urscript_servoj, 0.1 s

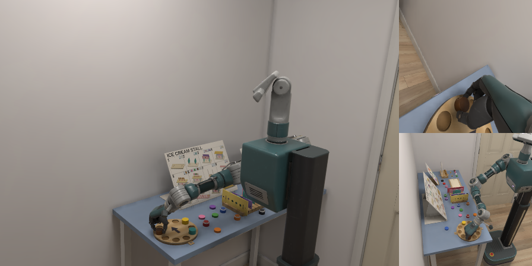R joints 57 -2 -93 83 20 -75 65, 479 217 31, 7 -14 -99, 89 45 0, 17, tips 15 25 125, 15 69 125, 6 45 63, -10 43 56, -22 41 51. Torso joints 751. Base. Camera -730 1030 910, 73 -62 -28, -64 -77 4
servoj([0.9970, -0.0354, -1.6235, 1.4463, 0.3480, -1.3076, 1.1279])
rq_move(211)
set_thumb([0.015, 0.025, 0.125])
set_index([0.015, 0.069, 0.125])
set_middle([0.006, 0.045, 0.063])
set_ring([-0.010, 0.043, 0.056])
set_little([-0.022, 0.041, 0.051])
set_torso([0.751])
set_base([0.000, 0.000, 0.0000])

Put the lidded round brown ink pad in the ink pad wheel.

servoj([0.9991, -0.0343, -1.6213, 1.4510, 0.3507, -1.3123, 1.1268])
rq_move(208)
set_ring([-0.010, 0.044, 0.055])
set_little([-0.021, 0.041, 0.052])
set_base([0.000, 0.000, 0.0001])
